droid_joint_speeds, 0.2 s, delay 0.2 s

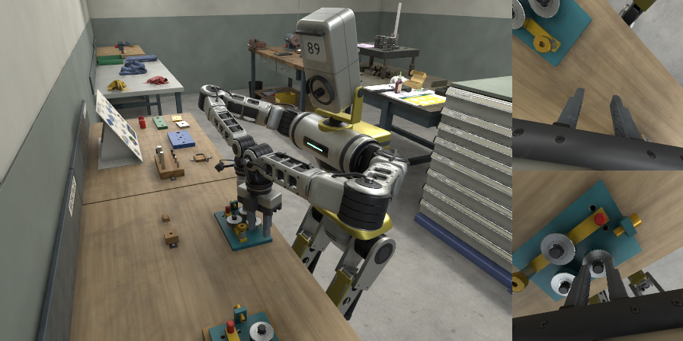R joints 110 39 -112 135 -85 73 -58, 289 -119 65, -1 0 -100, -50 -87 0, 23. L joints 104 36 -93 117 102 -89 -78, 361 98 129, 0 0 -100, -36 93 0, 40. Torso joints 377. Base. Camera 745 778 690, -43 -78 -44, -87 49 0

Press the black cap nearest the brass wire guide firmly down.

[0.00, 0.00, 0.00, 0.00, 0.00, 0.00, 0.00, 0.79, 0.00, 0.00, 0.00, 0.00, 0.00, 0.00, 0.00, 0.64, 0.000, 0.000, 0.000, 0.00]
